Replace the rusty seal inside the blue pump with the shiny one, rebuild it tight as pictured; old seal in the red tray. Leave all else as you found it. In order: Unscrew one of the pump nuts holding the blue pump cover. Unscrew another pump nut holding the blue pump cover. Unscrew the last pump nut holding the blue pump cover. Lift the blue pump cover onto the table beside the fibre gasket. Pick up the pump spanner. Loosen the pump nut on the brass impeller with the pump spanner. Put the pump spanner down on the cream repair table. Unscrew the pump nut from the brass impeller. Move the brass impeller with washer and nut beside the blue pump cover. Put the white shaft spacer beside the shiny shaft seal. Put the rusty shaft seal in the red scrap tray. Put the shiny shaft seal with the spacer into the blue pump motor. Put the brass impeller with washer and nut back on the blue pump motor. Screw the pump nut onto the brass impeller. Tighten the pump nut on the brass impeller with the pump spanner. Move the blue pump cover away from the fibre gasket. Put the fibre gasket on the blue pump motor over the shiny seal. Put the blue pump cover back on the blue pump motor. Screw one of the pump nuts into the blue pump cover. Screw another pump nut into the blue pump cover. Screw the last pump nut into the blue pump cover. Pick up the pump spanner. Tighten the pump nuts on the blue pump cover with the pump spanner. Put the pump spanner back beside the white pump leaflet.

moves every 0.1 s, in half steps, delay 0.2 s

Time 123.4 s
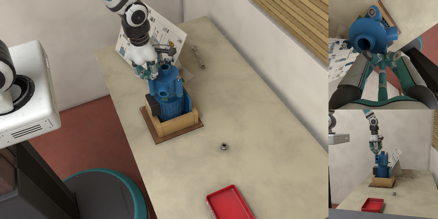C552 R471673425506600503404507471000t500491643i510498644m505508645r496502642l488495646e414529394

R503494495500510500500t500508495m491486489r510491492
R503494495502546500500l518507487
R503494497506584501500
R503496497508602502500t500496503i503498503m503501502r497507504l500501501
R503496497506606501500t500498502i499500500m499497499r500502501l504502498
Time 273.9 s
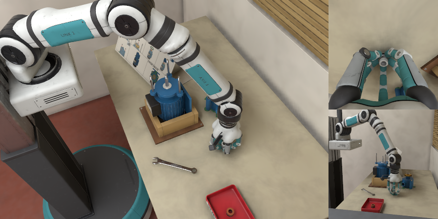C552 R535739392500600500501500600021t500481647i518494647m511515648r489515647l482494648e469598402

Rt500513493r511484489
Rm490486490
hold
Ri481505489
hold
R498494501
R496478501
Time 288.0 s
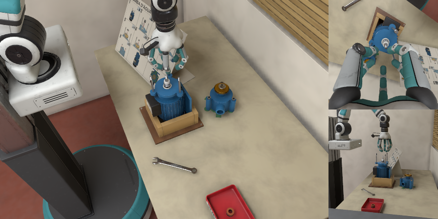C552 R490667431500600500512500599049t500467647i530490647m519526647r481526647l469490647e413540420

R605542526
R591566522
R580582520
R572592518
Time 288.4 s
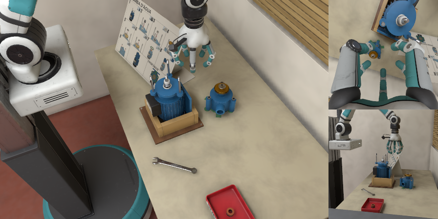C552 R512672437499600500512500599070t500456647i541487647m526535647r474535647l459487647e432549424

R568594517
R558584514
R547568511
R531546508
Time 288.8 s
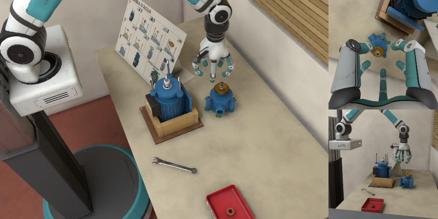C552 R529691442499600500512500599072t500456647i541487647m526536647r474535647l459486647e451565428

R519528505
R512514501
R506508499
hold
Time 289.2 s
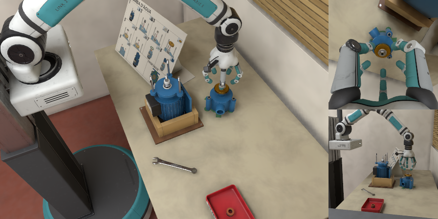C552 R536703444499600500512500599072t500456647i541487647m526536647r474535647l459486647e459575430

R498500500
hold
hold
hold
R500526500
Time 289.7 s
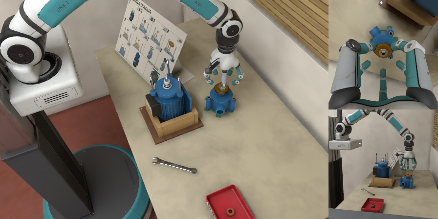C552 R537704444500600500512500599072t500456647i541487647m526536647r474535647l459486647e459577430

R501550502
R500554502
R500540500
R496526499
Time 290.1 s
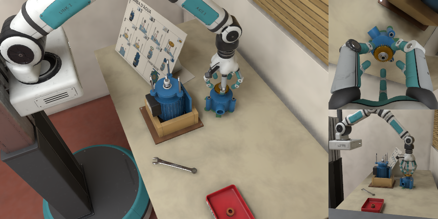C552 R538711444500600500512500599072t500456647i541487647m526536647r474535647l459486647e462580430

R498514500
R499506498
hold
hold
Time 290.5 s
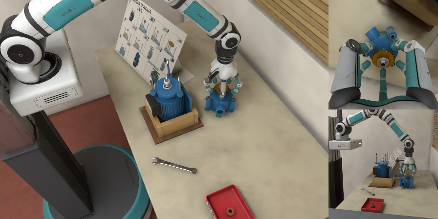C552 R538716444500600500512500599072t500456647i541487647m526536647r474535647l459486647e464584431

Rt500503500i498501500m499498500r502498500l502501500
Rt500506500i495502500m497496500r504495500l505502500
Ri495502500m497496500
Rt500506500i495501500m497496500r504495500l505502500
Rt500506500i494501500m497496500r504495500l505501500
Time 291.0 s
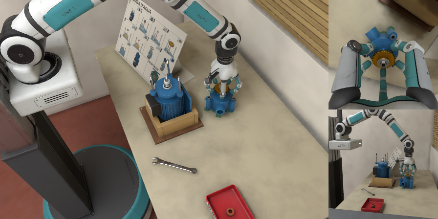C552 R538717444500600500512500599065t500460647i539488647m524533647r476533647l461488647e464585431

Rt500506500i494501500m497496500r504495500l505501500
Rt500501500i499500500m497496500r504495500l505501500
Rm500500499r501499499l505502500
Rt500505498i494502498m497496498r504495497l504501498
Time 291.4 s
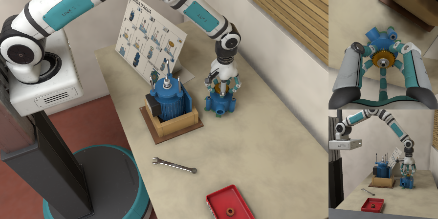C552 R538716444500600500512500599055t500464648i535488648m522530647r480528648l467489647e464585431

Rt500511496i486505495m493490496r508489495l510504496
R498498500t500516494i479507492m488484493r512483492l516505493
Rt500516494i479507491m488483492r513482491l518506492
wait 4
R498496500
hold
hold
hold
R499478498
R495458497
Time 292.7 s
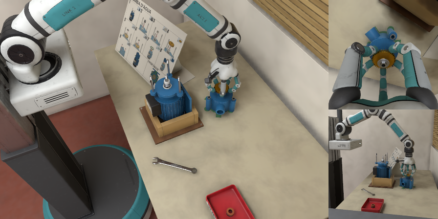C552 R538716444500600500512500599053t500466647i533489647m521529646r480527647l468490646e464585431

R481440495
R465430491
R455418489
R450414486
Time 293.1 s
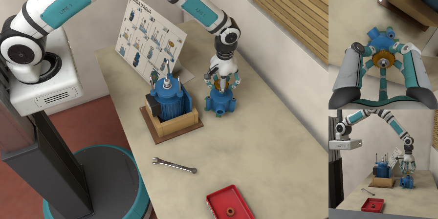C552 R536709444500600500512500599053t500466647i533489647m521529646r480527647l468490646e461579430

R444414484
R438416483
R434422482
R429426480r514484491
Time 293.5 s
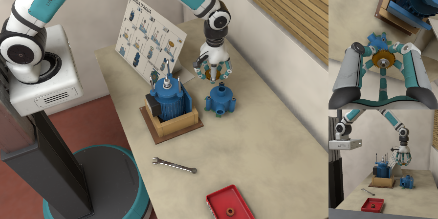C552 R526692441500600500512500599053t500466647i533489647m521529646r480527647l469490646e449563428

R425432479
R421436478
R419438478
R419438478
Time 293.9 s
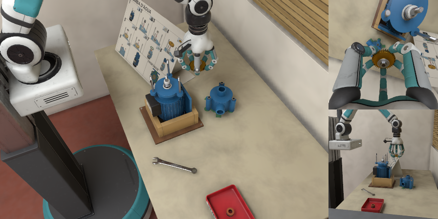C552 R511676438501600500512500599053t500467647i533489647m521529646r480528647l469490646e432549424

R421440478
R427446480
R446460485
R464472489
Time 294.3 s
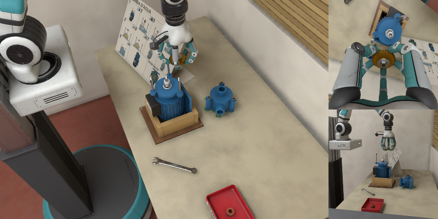C552 R494663433501600500512500599053t500467647i533489647m521529646r480528647l469490646e413539421

R479482493
R489490495
hold
hold
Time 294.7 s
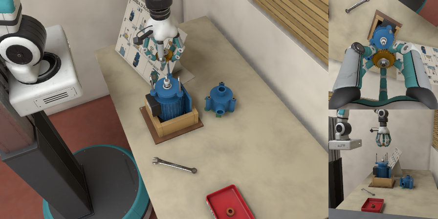C552 R485657431500600500512500599053t500467647i533489647m521529646r480528647l469490646e402537419

R499496498
hold
hold
hold
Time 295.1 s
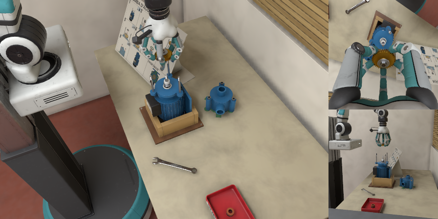C552 R484656430500600500512500599053t500467647i533489647m521529646r480528647l469490646e401537419

hold
Ri480507492l517504493
R499500498
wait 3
R500524500
R500550500500502500500
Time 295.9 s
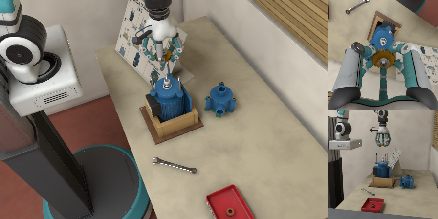C552 R484657430500600500512500599053t500467647i533489647m521529646r480528647l469490646e401537419

R500568498
R500570498
R499556498
R499538498
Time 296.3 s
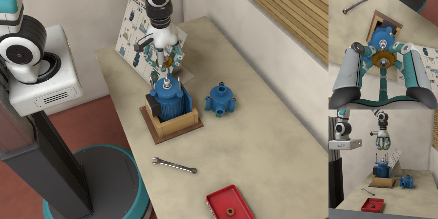C552 R485666431500600500513500599053t500467647i533489647m521529646r480528647l469490646e408538420

R497520497
R496510499
hold
R499500498
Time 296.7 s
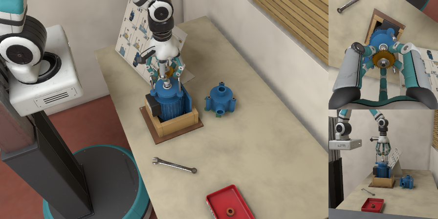C552 R485676430500600500513500599053t500467647i533489647m521529646r480528647l469490646e415540421

R500498498
hold
Ri480508492
R497502497
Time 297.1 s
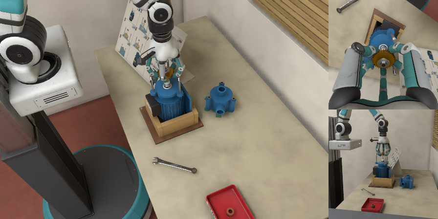C552 R485677431500600500513500599053t500467647i533489647m521529646r480528647l469490646e415540421

R497506497
R499510498
R498510500
R499508498
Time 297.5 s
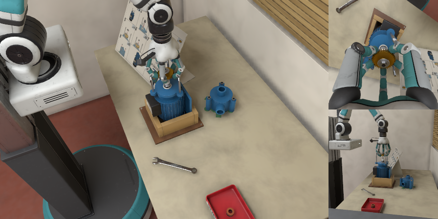C552 R485678430500600500513500599053t500467647i533489647m521529646r480528647l469490646e416541421

R499508498
R499508498
R499510498
R499510498
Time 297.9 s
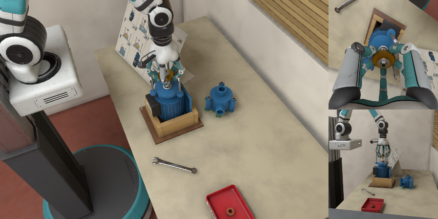C552 R485680431500600500513500599053t500467647i533489647m521529646r480528647l469490646e418541421

R499508498
R499508498
R498508500
R498510500
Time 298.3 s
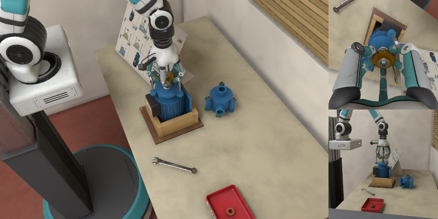C552 R485683430500600500513500599053t500466647i534490647m521529646r480528647l469490646e420542421

R498510500
R498508500
hold
R498498500
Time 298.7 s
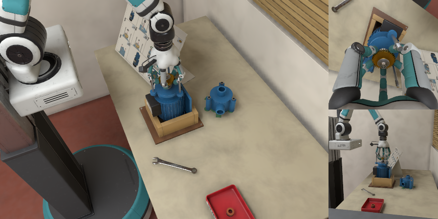C552 R485685430500600500513500599053t500466647i534489647m521529646r480528647l469490646e422543422

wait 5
Rt500513496i483506493m490486494r511486494l515504494
Rt500505499i492503498m496494498r505494498l506502498
Rt500500499i500500501m500500501r500501500l500500501
Rt500500499i501500500m500501500l499500500
Rt500500499m501501500r500501500
Rt500499500i501500499r500501500l500500499
Rt500498500i502500500m501502500r499502500l498499500
Rt500494500i505498500m503504500r496505500l494498500
Rt500492500i508497500m505506500r495507500l490497500
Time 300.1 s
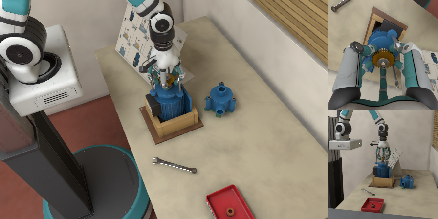C552 R485685431500600500513500599057t500464647i536489647m522530647r479529647l466489646e422543422

Ri505498500m503505500r496505500l492498500
Rt500497500i503499499m501502500r498503499l496499500
Ri500500499
R499498498
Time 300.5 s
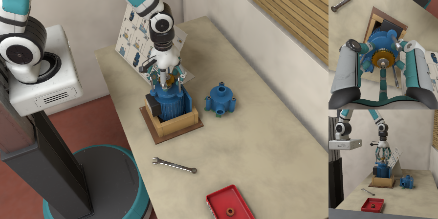C552 R485685431500600500513500599072t500456647i542486647m526536647r474535647l458486647e422543422

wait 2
R499474498t500499500i502499500m501501500r499501500l499500500
R499446498
R497430497500500498500
R497434497t500503500i498501500m498498500r501499500l502500500
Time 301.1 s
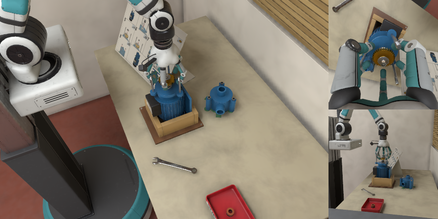C552 R485682430500600500513500599073t500455647i543486646m526536647r474536646l457486647e420542421

R498454500500490500500t500507500i495502500m496495500r503496500l505502500
R500476500500476502500t500510500i491503500m494492500r505493500l509503500
R499488498500452502500t500511500i490503500m494491500r506491500l510503500
R499492498500430500500t500511500i489503500m493490500r507491500l511503500
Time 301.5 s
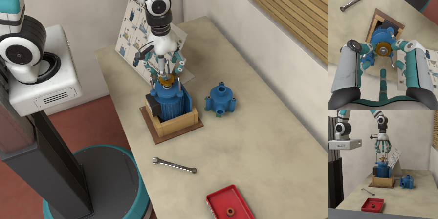C552 R485670430501600500508500600067t500459647i541487646m524534647r475534646l460487647e410539420

R499492498500412500500t500511500i489504500m493490500r507491500l511504500
R498490500500402500500t500511500i489504500m493490500r507491500l512504500
R498490500500396500500t500511500i489504500m493490500r507490500l512504500
R497490497500396500500t500511500i488504500m493490500r507490500l512504500
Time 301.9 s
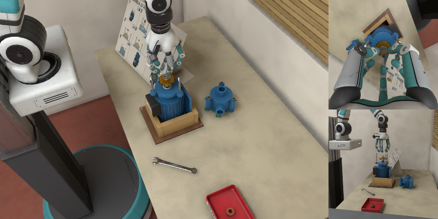C552 R485668430500600500454500589040t500473647i528491647m516523647r483524647l472491647e409538420

R499490498500406500500t500509500i488504500m493490499r507490500l512504500
R499492498500420500500i492502500m496494499l506502500
R498494500500440500500t500505499i494502499m497496499l506502499
R498496500500460498500i496501498m498497498r502497498l504501498
